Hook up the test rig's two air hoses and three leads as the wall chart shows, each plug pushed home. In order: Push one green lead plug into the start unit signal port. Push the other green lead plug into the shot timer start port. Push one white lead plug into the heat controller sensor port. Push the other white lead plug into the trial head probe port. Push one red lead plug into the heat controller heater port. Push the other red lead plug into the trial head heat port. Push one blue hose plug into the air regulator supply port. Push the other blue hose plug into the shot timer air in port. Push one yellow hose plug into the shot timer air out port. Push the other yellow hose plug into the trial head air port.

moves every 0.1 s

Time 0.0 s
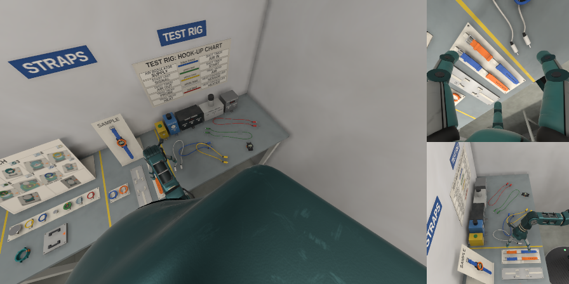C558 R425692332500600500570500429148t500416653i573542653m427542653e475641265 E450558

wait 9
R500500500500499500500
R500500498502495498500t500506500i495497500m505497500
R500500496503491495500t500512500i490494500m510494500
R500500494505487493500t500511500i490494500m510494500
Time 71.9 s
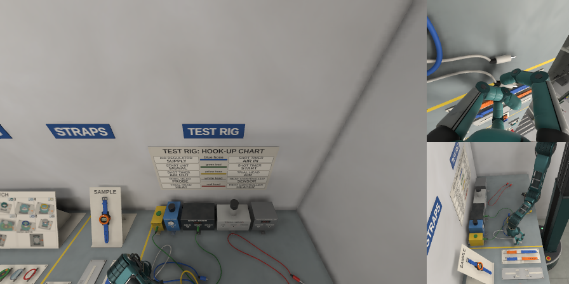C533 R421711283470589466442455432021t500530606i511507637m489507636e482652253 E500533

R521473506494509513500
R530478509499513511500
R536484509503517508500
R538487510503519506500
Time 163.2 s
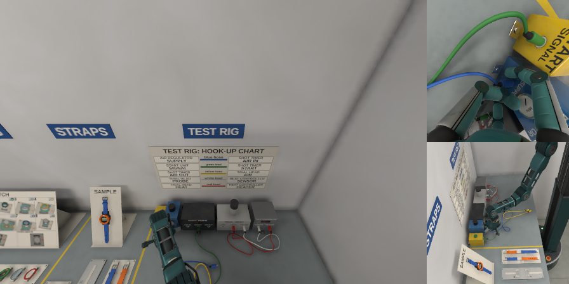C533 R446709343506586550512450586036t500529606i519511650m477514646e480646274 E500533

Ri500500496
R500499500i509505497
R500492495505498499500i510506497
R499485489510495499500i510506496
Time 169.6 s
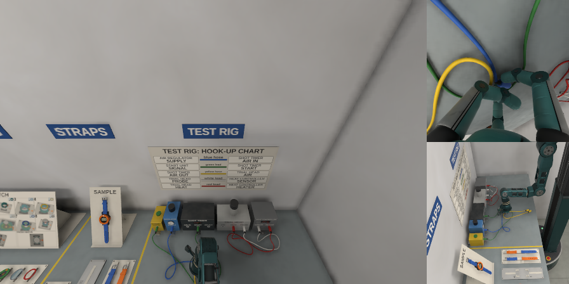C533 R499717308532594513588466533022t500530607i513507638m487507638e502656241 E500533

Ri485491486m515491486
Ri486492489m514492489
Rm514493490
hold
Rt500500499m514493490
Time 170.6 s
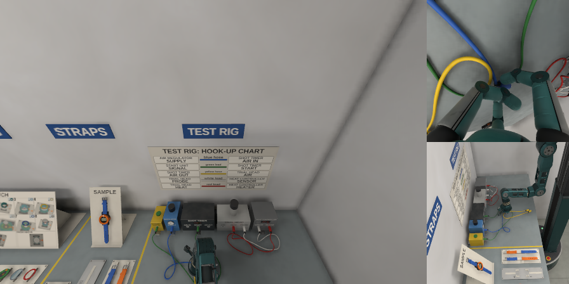C533 R499714308538591515585459533022t500530606i512507637m488507636e502656240 E500533

R497473502506496486500
R493478504506491489500
R489485507505486493500
R486491509504483497500
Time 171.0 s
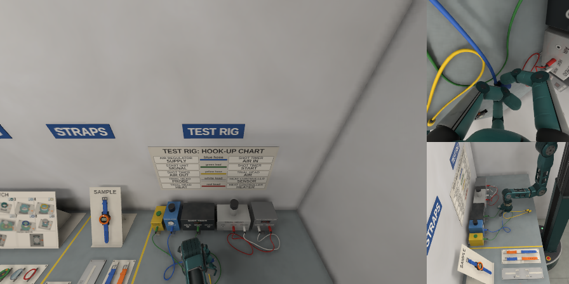C533 R497705310549583527574444538022t500529606i512507637m488507636e502656239 E500533

R485495510503481499500
R484497510502481499500
R484497511502481499500
R483497511502481500500
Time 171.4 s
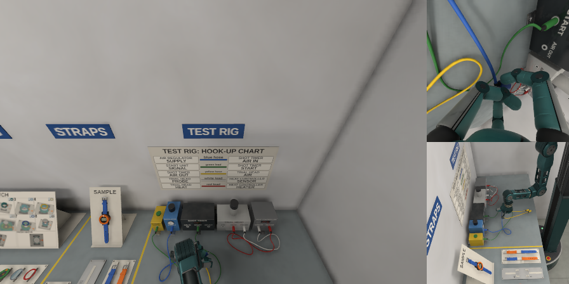C533 R490703315541581542560441554022t500530606i512507637m488507636e502656239 E500533

R483498511502481500500
R483499511501481499500
R483499512501481499500
R482499512501481499500
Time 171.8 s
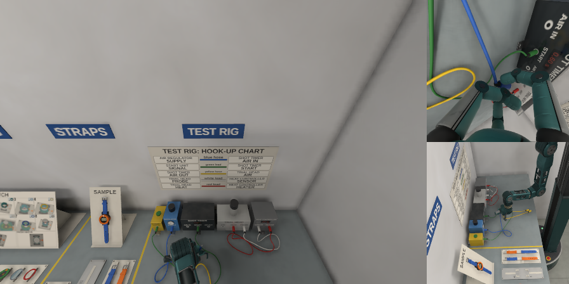C533 R483702319529579553543439567022t500530606i512507637m488507636e501656241 E500533

R481499512501481499500
R481499512501481499500
R482499513500481499500
R482500514500481499500
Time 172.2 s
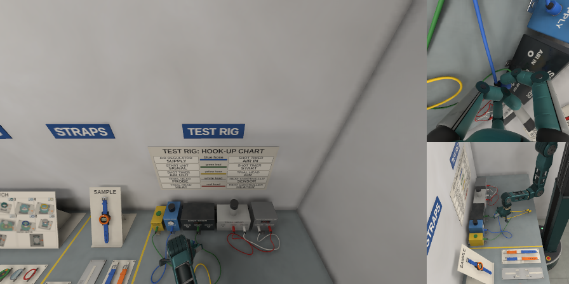C533 R476702324517578560526438574022t500530606i512507637m488507636e499656245 E500533

R482501514500481498500
R482504515498482498500
R484507517494483499500
R490510520490486499500
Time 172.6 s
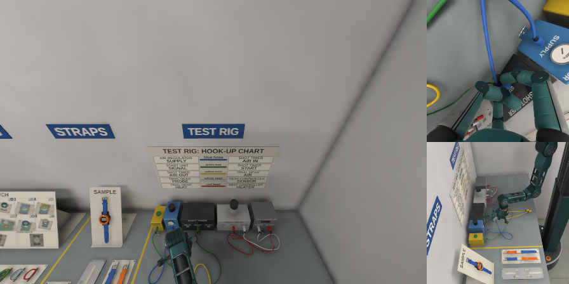C533 R467704331501580560502440580022t500530606i512507637m488507636e496655252 E500533

R496512520487490499500
R499511517488493500500
R501507512492496500500
R501504505495498500500
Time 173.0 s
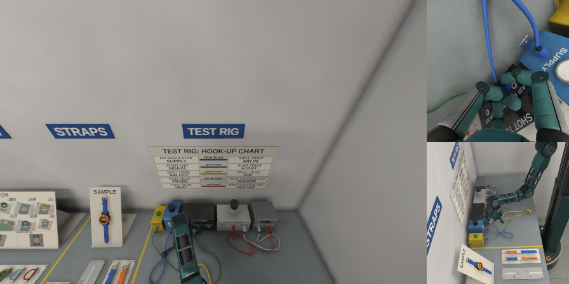C533 R466708337495588547492453588022t500529606i512507637m488507636e492651265 E500533

R500502501
R500500500
hold
R500500501
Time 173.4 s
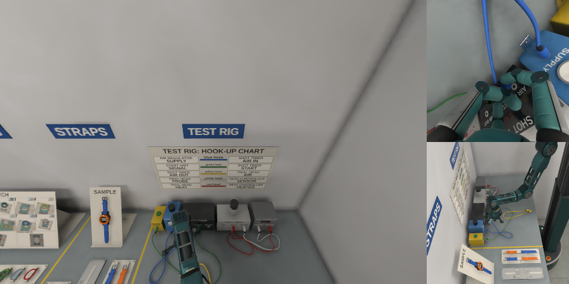C533 R466709338495589545491455589022t500530606i512507637m488507636e492651267 E500533

hold
R500500500
hold
hold
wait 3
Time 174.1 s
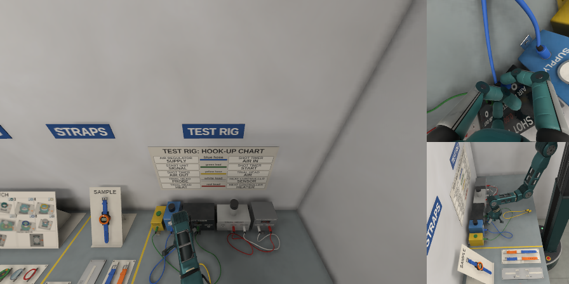C533 R466709338495589545491455589022t500529606i512507637m488507636e491651267 E500533

R500499504499500500500
R500499507
R501499507
R501501505
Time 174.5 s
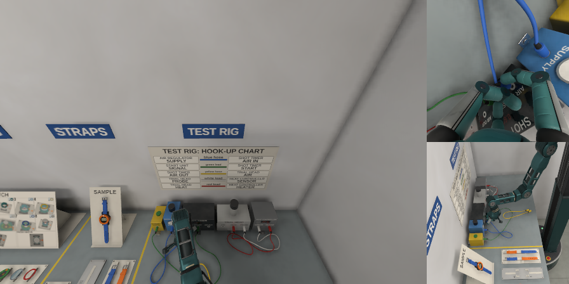C533 R466709340495590544491456589022t500530606i512507637m488507636e491650269 E500533

R502501504
R502501503
R501500503
R500500504
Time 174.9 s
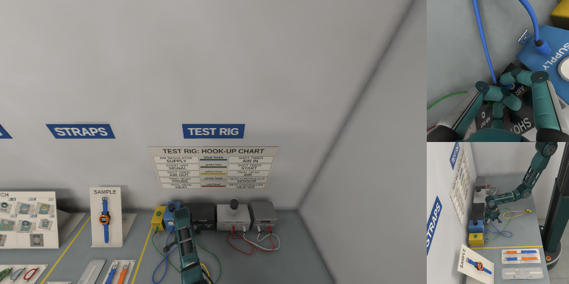C533 R467709341495590544491456589021t500529606i512507636m488507636e491649270 E500533

R500499505
R500499505
R500499505500500500500
R500499505
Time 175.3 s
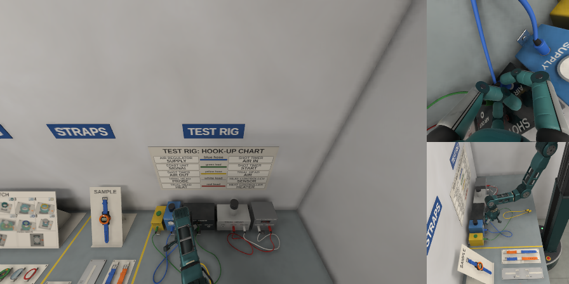C533 R467709342495590544491456589021t500530606i512507636m488507636e491649271 E500533

hold
hold
hold
R500499508
R500499510500500500500
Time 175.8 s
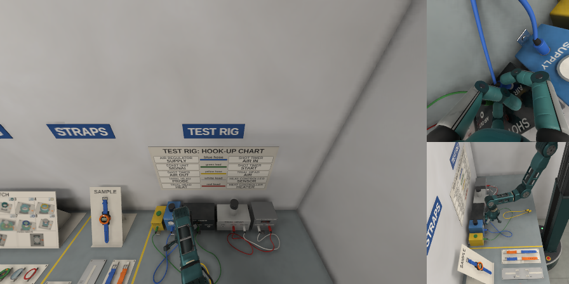C533 R467709343495590543491456589021t500530606i512507636m488507636e490649272 E500533

R500498512
R501498513
R500498513
R499498513502500500500
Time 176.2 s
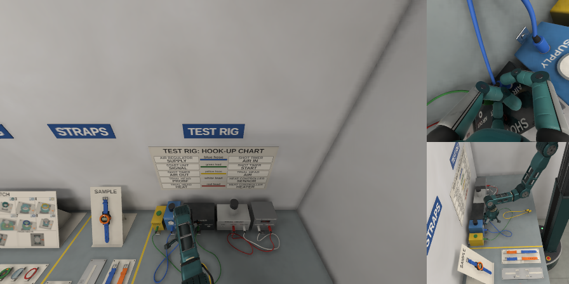C533 R467709344496590543490457590021t500530606i512507636m488507635e490648274 E500533

R499498513504500500500
R500497514t500500501
R499497514504500501500
R498498514505501501500
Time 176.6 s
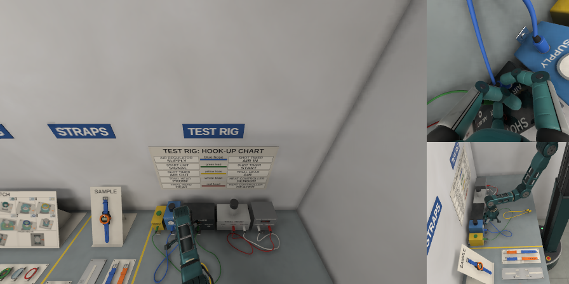C533 R467709345496589545490455589021t500530606i512507635m488507635e490649273 E500533

R498498514505501501500
R499498513504500500500
hold
hold
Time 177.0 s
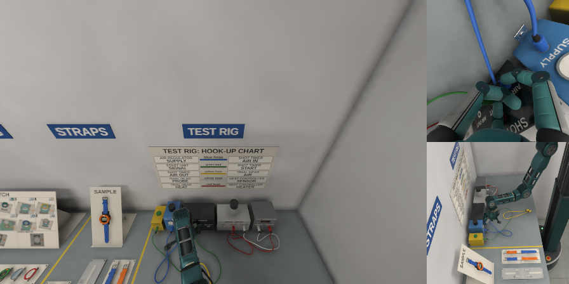C533 R467709345496587549491451587021t500529607i512507636m489507636e491649271 E500533

hold
R499499507
R499500504
R499501501
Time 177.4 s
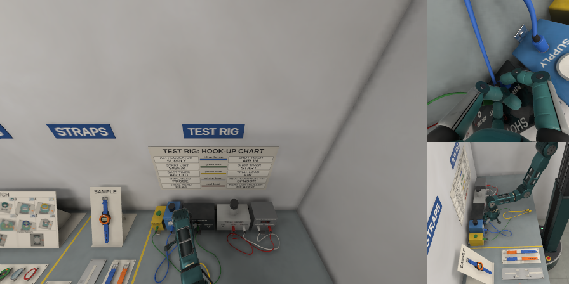C533 R467709345496587550491450586022t500530606i512507636m488507636e491650270 E500533

R500501498
hold
hold
hold
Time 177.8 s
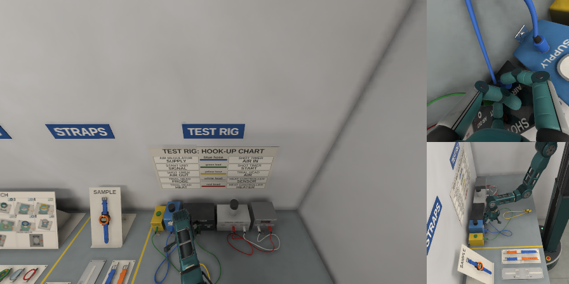C533 R467709344496587550491450586022t500530607i512507636m488507636e491650268 E500533

hold
R500500499
Rt500500499i512507500m488507501
Ri520512510m480512510
Ri521512509m480512509
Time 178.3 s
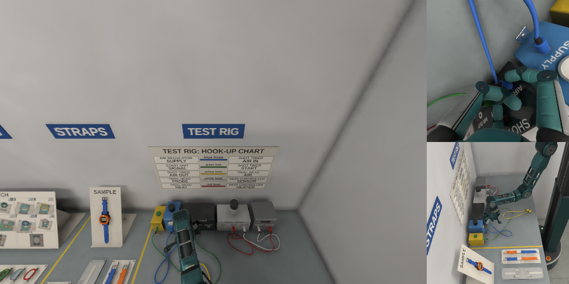C533 R467709343496587549490451586038t500530606i524514642m479512640e491650269 E500533

Rt500500501i509505507
Ri499499504m491505506
Ri493496502m498501506
Ri494496500m504497504
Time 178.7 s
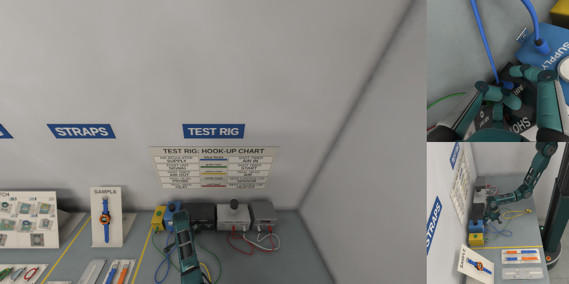C533 R467709343496587550491450586043t500530607i527515647m474515647e491650268 E500533

Ri495497499m508496504
Rm509495502
Rm507496500
Rm502499496
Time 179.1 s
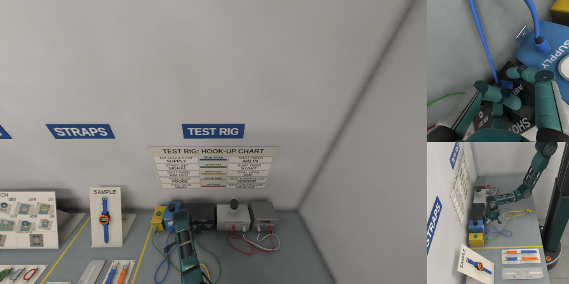C533 R467709343496587550491450586033t500530607i523513646m484509648e491650268 E500533

Rm493504496
Rm490506497
R500496498503501500500m490506497
R500488493507503501500m488507499
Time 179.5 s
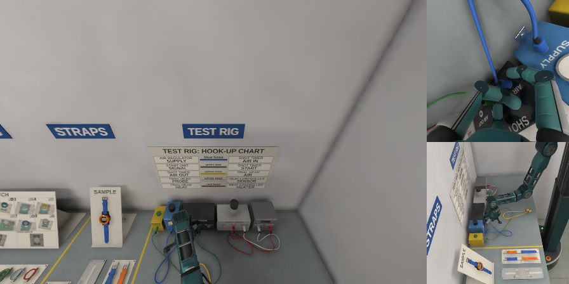C533 R467708343496585552492448585038t500530607i523513646m477513643e491650267 E500533

R499482485511504501500m486508501
R499480476514504501500i499499502m496502505
R499481473515505501500i498499504m508495504
R499484475514505501500i497498504m510494504
